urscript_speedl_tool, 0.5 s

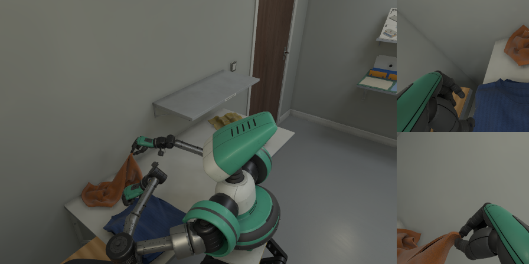R -380 920 1272, -68 73 7, -73 -68 4, 0, tips 16 39 124, 16 53 126, 6 45 63, -10 43 56, -22 42 51. L -321 950 915, -17 99 -1, 99 17 4, 25, tips 14 -19 124, 15 -74 125, 6 -43 74, -10 -40 66, -21 -39 59. Base. Camera 1170, -1 53 85, 100 2 0

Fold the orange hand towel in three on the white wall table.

speedl(in_tool([-0.055, 0.077, -0.134, -0.32, -0.16, 0.17]), a=5) # right
rq_move(255) # right
set_thumb([0.000, 0.000, 0.000]) # right
set_index([0.000, 0.000, 0.000]) # right
set_middle([0.000, 0.000, 0.000]) # right
set_ring([0.000, 0.000, 0.000]) # right
set_little([0.000, 0.000, 0.000]) # right
speedl(in_tool([0.000, 0.000, 0.000, 0.00, 0.00, 0.00]), a=5) # left
rq_move(190) # left
set_thumb([0.000, 0.000, 0.000]) # left
set_index([0.000, 0.000, 0.000]) # left
set_middle([0.000, 0.000, 0.000]) # left
set_ring([0.000, 0.000, 0.000]) # left
set_little([0.000, 0.000, 0.000]) # left
set_base([0.000, 0.000, 0.000])
